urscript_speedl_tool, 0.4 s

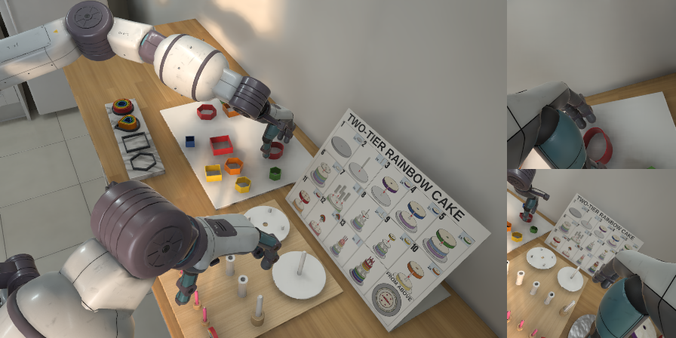R -13 583 352, 0 100 0, 84 0 54, 119, tips 21 -14 152, 30 130 154, 6 130 155. L 112 805 928, 1 100 1, -59 2 -81, 70, tips 21 -13 153, 34 -103 154, 9 -103 154. Base. Camera 1711, 4 70 71, 100 -6 0

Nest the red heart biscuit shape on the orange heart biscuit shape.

speedl(in_tool([0.000, 0.000, 0.000, 0.00, 0.00, 0.00]), a=5) # right
rq_move(0) # right
set_thumb([0.000, 0.000, 0.000]) # right
set_index([0.000, 0.000, 0.000]) # right
set_middle([0.000, 0.000, 0.000]) # right
speedl(in_tool([0.001, 0.000, 0.021, 0.00, 0.00, 0.00]), a=5) # left
rq_move(106) # left
set_thumb([0.000, 0.000, 0.000]) # left
set_index([0.000, 0.000, 0.000]) # left
set_middle([0.000, 0.000, 0.000]) # left
set_base([0.000, 0.000, 0.000])
